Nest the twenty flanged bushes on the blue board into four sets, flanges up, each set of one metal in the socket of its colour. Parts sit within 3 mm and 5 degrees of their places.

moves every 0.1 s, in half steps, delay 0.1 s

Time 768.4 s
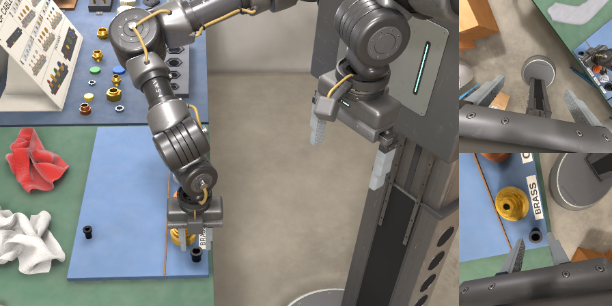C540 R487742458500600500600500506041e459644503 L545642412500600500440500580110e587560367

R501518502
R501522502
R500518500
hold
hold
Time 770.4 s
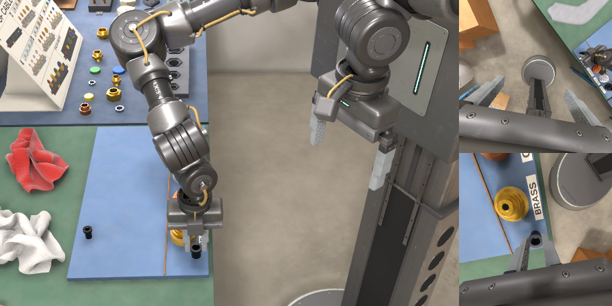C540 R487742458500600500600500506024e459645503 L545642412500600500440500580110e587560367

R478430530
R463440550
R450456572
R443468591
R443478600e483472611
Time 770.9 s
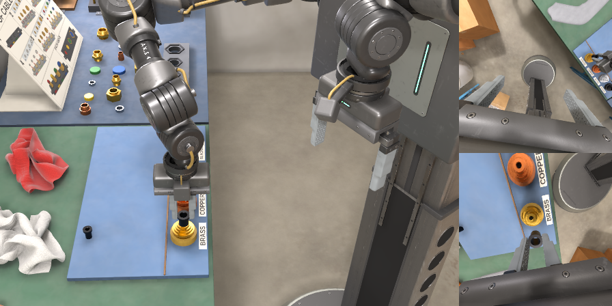C540 R480728467500600500600500506024e453634515 L545642412500600500440500580110e587560367

R450488603e490476611
R457494603
R467500604
R476504603
R483510604
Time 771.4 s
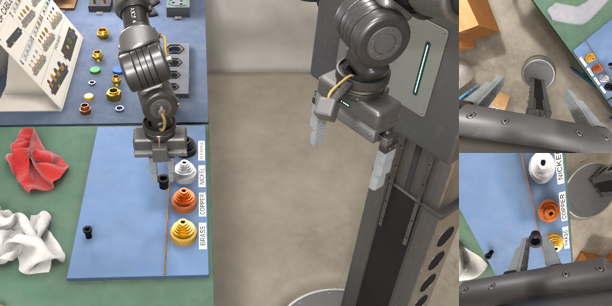C540 R467725494500600500600500506024e450629543 L545642412500600500440500580110e587560367

R491516606
R500518608
R510518606
R516518605
R525520604e548496595
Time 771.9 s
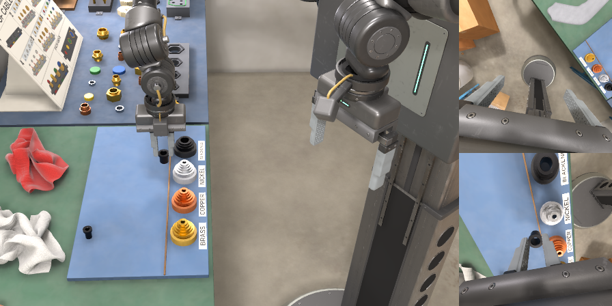C540 R466729520500600500600500506024e457630570 L545642412500600500440500580110e587560367

R532522604
R538520598
R539520588
R533516566
R524514544
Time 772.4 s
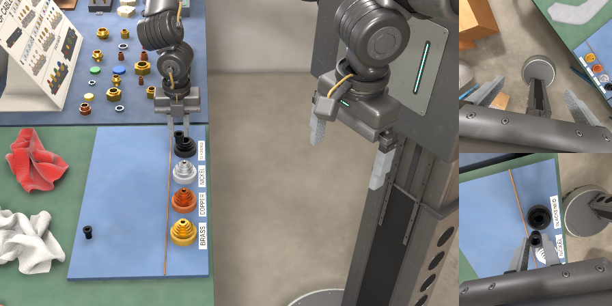C540 R474734545500600500600500506024e470629593 L545642413500600500440500580110e587560367

R513510522
R505504509
hold
hold
hold
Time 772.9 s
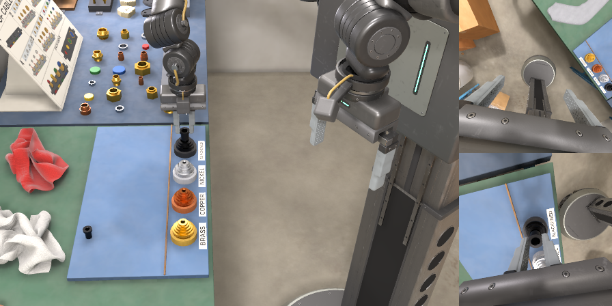C540 R476736549500600500600500506024e474629599 L545642412500600500440500580110e587560367

R502500499
R500504500
R499508498
R499508498
R500506500
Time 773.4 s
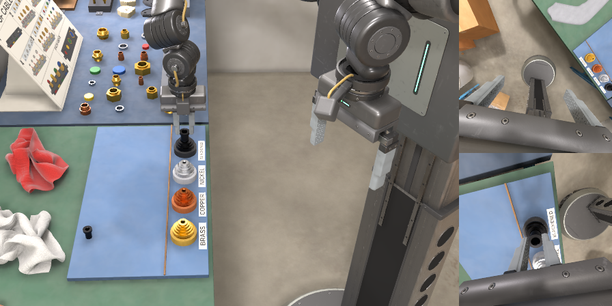C540 R476737549500600500600500506024e474629598 L545642412500600500440500580110e587560367

R500508500
R502510499
R502510499
R500510500
R500510500
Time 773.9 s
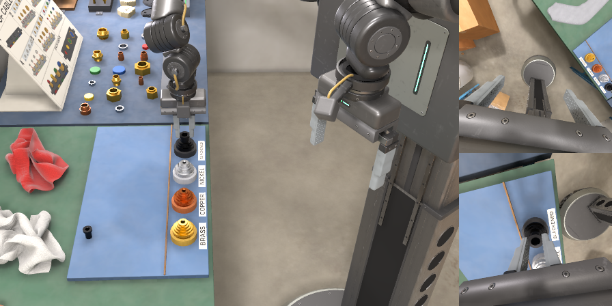C540 R476739549500600500600500506024e473630597 L545642413500600500440500580110e587560367

R500512500
R501510502
R501510502
R500508500
R499506498500500500510
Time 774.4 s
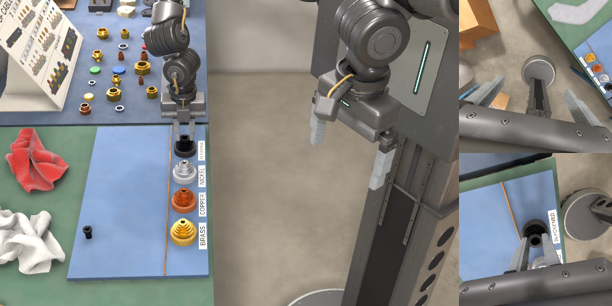C540 R476742549500600500600500506024e472631596 L545642412500600500440500580110e587560367

hold
hold
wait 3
R500486500
R499474498
R495472491
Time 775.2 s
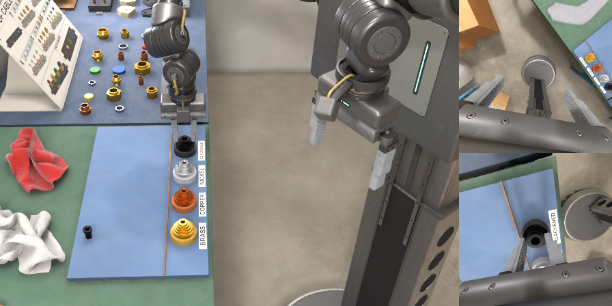C540 R476742549500600500600500506034e472631596 L545642412500600500440500580110e587560367

R489478481
R475484462
R460490442
R446496423e447506427
R438498409e442506411
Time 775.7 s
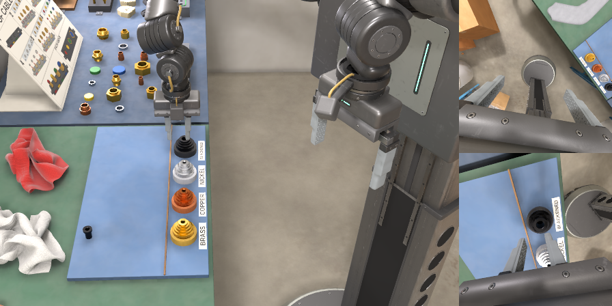C540 R472737544500600500600500506034e469631592 L545642413500600500440500580110e587560367

R435500404e443504401
R437502403
R434504402
R434508402
R435510404
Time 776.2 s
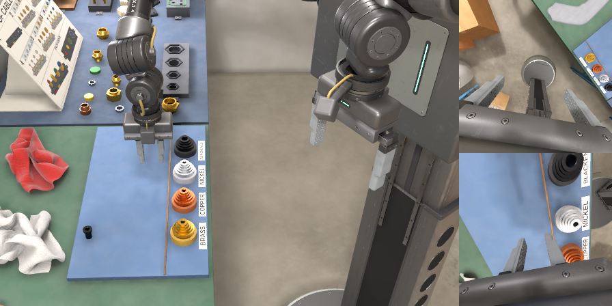C540 R456737518500600500600500506034e456632568 L545642412500600500440500580110e587560367

R434510402
R433510405
R435508404e486506396
R435508404
R436508405
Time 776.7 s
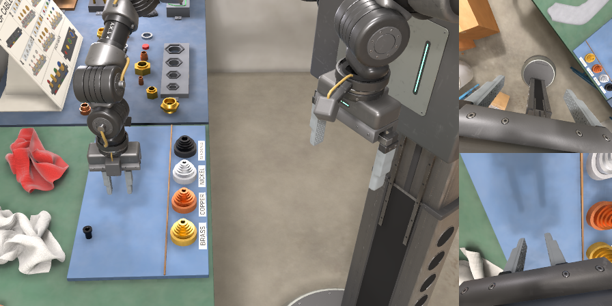C540 R440740494501600500600499506034e451636543 L545642412500600500440500580110e587560367

R442508416
R450508429
R466506451
R480506470
R490504487
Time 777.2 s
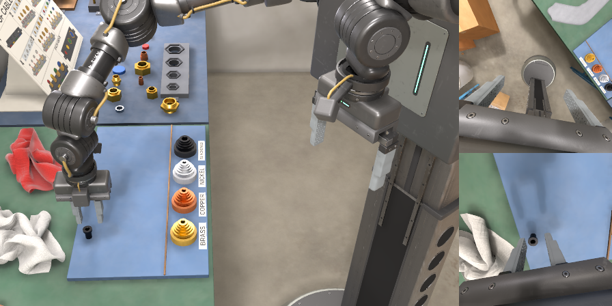C540 R427741474501600500600499506034e453639518 L545642412500600500440500580110e587560367

hold
hold
hold
hold
R501510502
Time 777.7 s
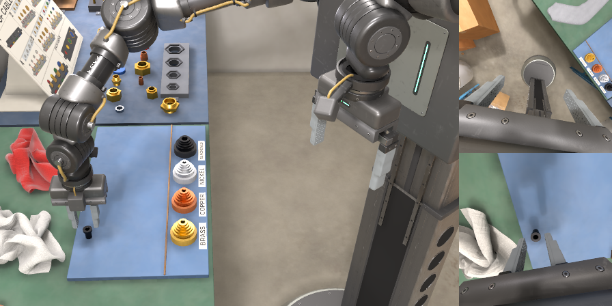C540 R426742472500600500600500506034e454640516 L545642412500600500440500580110e587560367

R501518502
R501522502
R500516500
R502510499
hold
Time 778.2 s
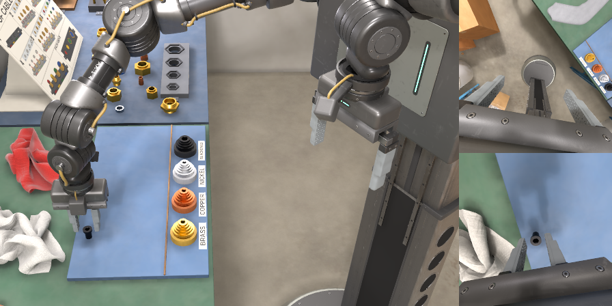C540 R426745473500600500600500506034e454642515 L545642412500600500440500580110e587560367

hold
R500500500500500500475
hold
hold
hold
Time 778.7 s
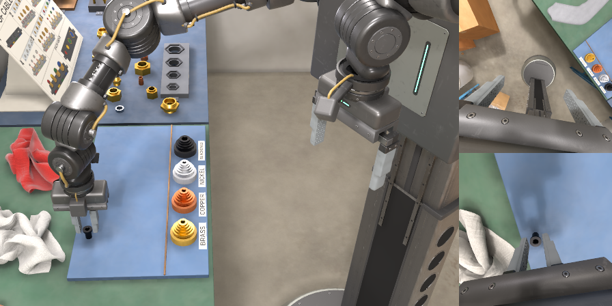C540 R426746473500600500600500506020e455642515 L545642412500600500440500580110e587560367

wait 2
R500496500
R500484500
R501468502
R506460510
R514458520
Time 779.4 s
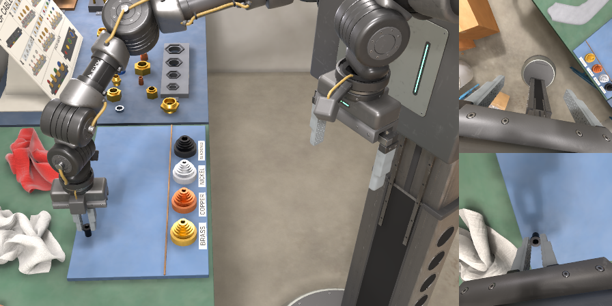C540 R426743473500600500600500506018e454640516 L545642412500600500440500580110e587560367

R528462539
R539468556
R552474578
R562480591
R566484598
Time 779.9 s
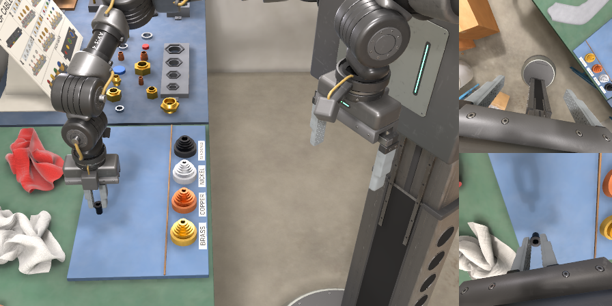C540 R432735481500600500600500506018e451634533 L545642412500600500440500580110e587560367

R568488597
R567490595e517486602
R568494597e522486599
R566496598
R566498598
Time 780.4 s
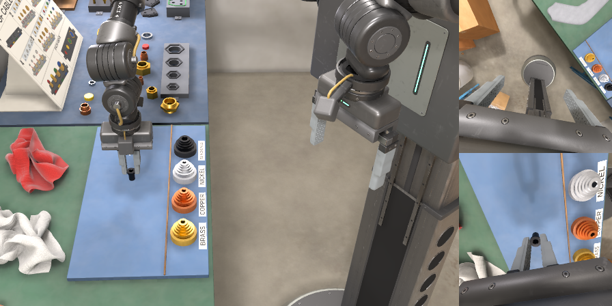C540 R449732508500600500600500506018e453630559 L545642412500600500440500580110e587560367

R565500596
R568502597
R567504595
R566506594
R559508586
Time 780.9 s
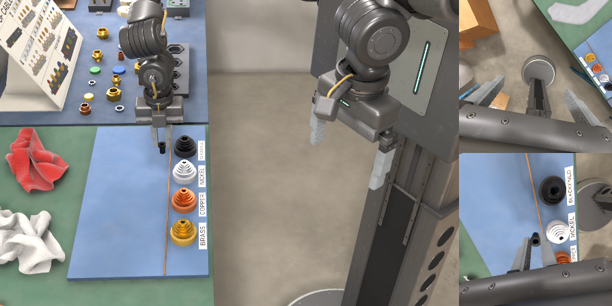C540 R463732530500600500600500506018e463630584 L545642413500600500440500580110e587560367

R548508572
R534510549
R520510530
R510508513
hold
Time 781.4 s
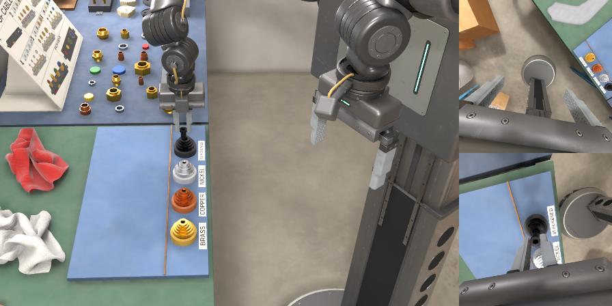C540 R475734548500600500600500506018e474629598 L545642413500600500440500580110e587560367

R500500500
hold
hold
R500502500
R500506500
R500508500
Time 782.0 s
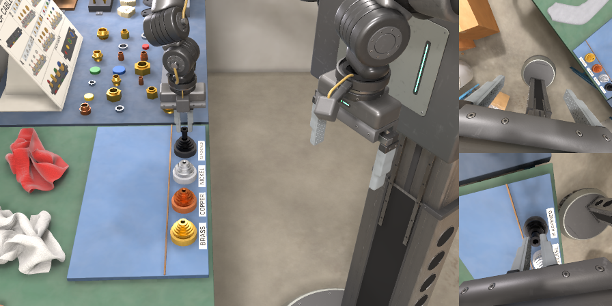C540 R476735549500600500600500506018e474629599 L545642412500600500440500580110e587560367

R500506500
R500508500
R501510502
R501510502
R500510500
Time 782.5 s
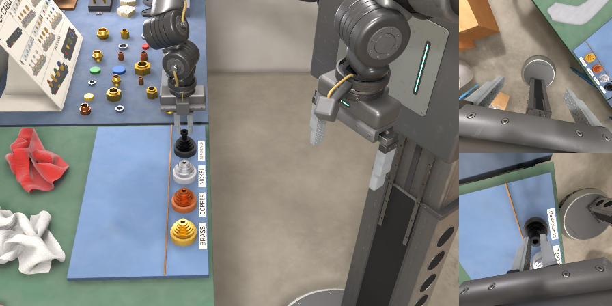C540 R476737549500600500600500506018e474630598 L545642412500600500440500580110e587560367

R502510499
R502510499
R500510500
R500512500
R500510500
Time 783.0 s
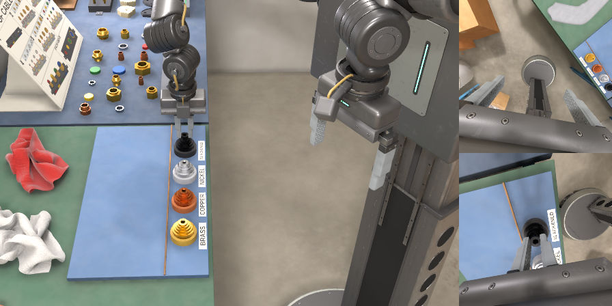C540 R476739549500600500600500506018e473631597 L545642412500600500440500580110e587560367

R500506500
R500502500500500500510
R500500500500500500509
hold
hold
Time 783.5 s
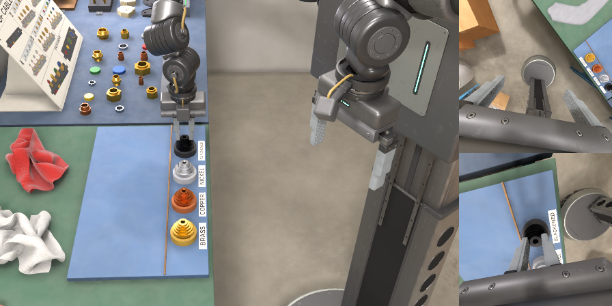C540 R476741549500600500600500506027e473631597 L545642412500600500440500580110e587560367

hold
hold
R502484499500500500540
R500468500500500500540
R497452499500500500540
R493442500500500500540
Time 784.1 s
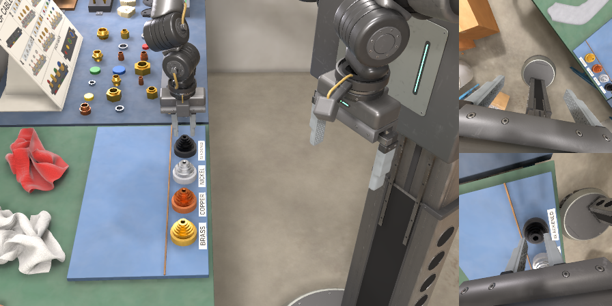C540 R475737549500600500600500506038e474630598 L545642412500600500440500580110e587560367

R485434498500500500540
R477432500500500500540
R474436499500500500536
R474438499
R478446499
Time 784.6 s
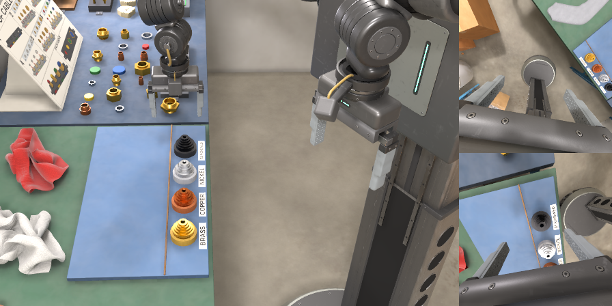C540 R471721549500600499600500506109e478625603 L545642412500600500440500580110e587560367

R486458499
R493476500
hold
hold
hold
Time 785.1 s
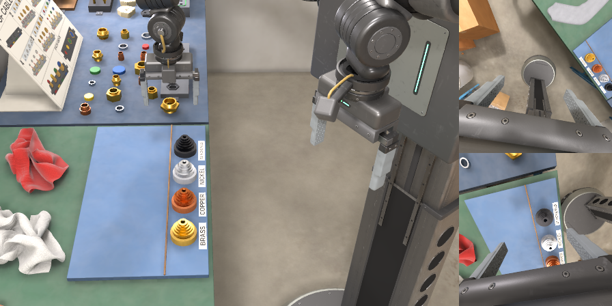C540 R468713549500600500600500506110e479623604 L545642412500600500440500580110e587560367

hold
hold
hold
hold
hold
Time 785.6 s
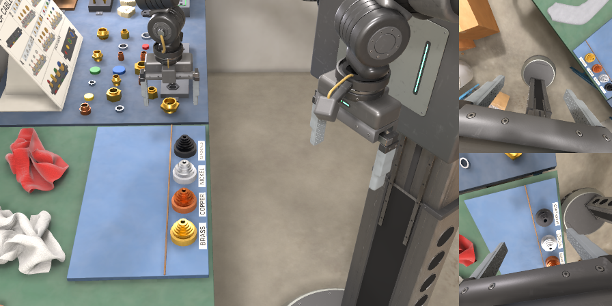C540 R468714549500600500600500506110e479623604 L545642412500600500440500580110e587560367

hold
hold
hold
hold
hold
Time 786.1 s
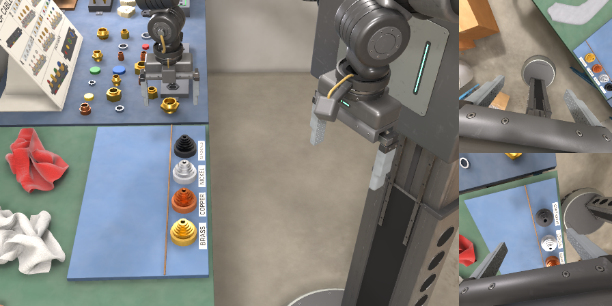C540 R468714549500600500600500506110e479623604 L545642412500600500440500580110e587560367

done
